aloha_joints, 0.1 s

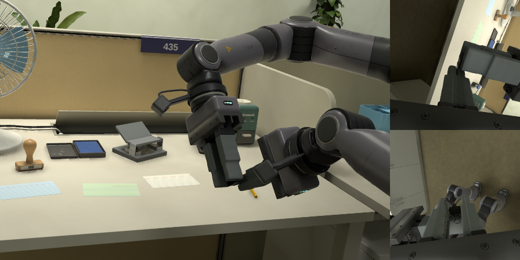R joints 101 64 -109 92 -45 70 3, 443 -267 181, -7 64 -76, 20 -74 -64, 23. L joints 70 -11 -82 79 -126 48 107, 405 -266 171, 23 -75 -62, 16 -60 78, 1. Torso joints 334. Camera 790 418 466, -37 -89 -27, -93 35 10
[1.228, -0.189, -1.425, 1.374, -2.195, 0.829, 1.868, 0.01, 1.755, 1.123, -1.897, 1.608, -0.792, 1.220, 0.052, 0.24, 0.334]

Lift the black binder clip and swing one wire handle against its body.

[1.225, -0.188, -1.424, 1.376, -2.202, 0.826, 1.876, 0.00, 1.754, 1.126, -1.896, 1.609, -0.789, 1.217, 0.051, 0.37, 0.334]
